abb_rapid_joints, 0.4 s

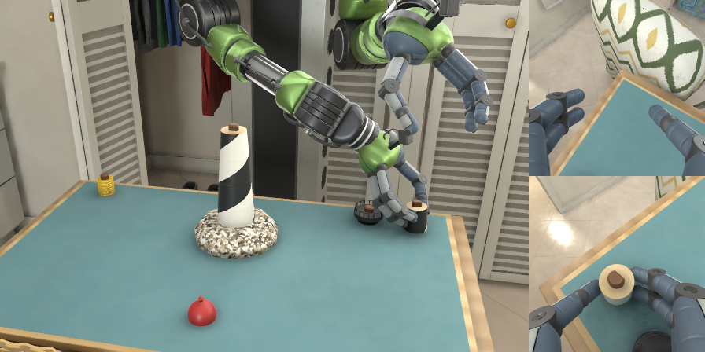R joints -59 23 56 57 -50 45, 364 386 46, 36 61 -70, 86 -51 0, 29, tips 0 -24 144, 12 22 146, -12 23 146. L joints 28 -1 127 36 -79 88, 542 409 274, 58 40 -71, 57 -82 0, 72, tips 0 45 145, 12 -44 147, -12 -44 147. Torso joints 674. Base. Camera 1209 408 499, -85 -29 -43, -32 95 0
T_ROB_R: MoveAbsJ [-58.8,22.6,55.7,57.0,-50.5,44.8], vmax, fine, tool0;
T_ROB_R: g_MoveTo 29.2;
T_ROB_R: Set_thumb [0.0,-23.7,144.3];
T_ROB_R: Set_index [11.5,22.2,146.2];
T_ROB_R: Set_middle [-11.5,23.0,146.3];
T_ROB_L: MoveAbsJ [28.2,-1.5,126.8,36.0,-79.3,88.1], vmax, fine, tool0;
T_ROB_L: g_MoveTo 71.6;
T_ROB_L: Set_thumb [0.0,44.8,145.3];
T_ROB_L: Set_index [11.5,-43.7,146.8];
T_ROB_L: Set_middle [-11.5,-44.1,146.9];
Set_torso [674.2];
Set_base [0.0,0.0,0.0];

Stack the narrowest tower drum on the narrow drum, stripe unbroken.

T_ROB_R: MoveAbsJ [-53.9,16.0,76.8,50.4,-62.2,56.2], vmax, fine, tool0;
T_ROB_R: g_MoveTo 14.5;
T_ROB_R: Set_thumb [0.0,-4.2,137.3];
T_ROB_R: Set_index [11.5,6.7,141.5];
T_ROB_R: Set_middle [-11.5,7.1,141.6];
T_ROB_L: g_MoveTo 71.7;
T_ROB_L: Set_thumb [0.0,44.7,145.3];
T_ROB_L: Set_index [11.5,-44.5,146.8];
T_ROB_L: Set_middle [-11.5,-44.4,146.9];
Set_base [0.1,0.0,0.0];
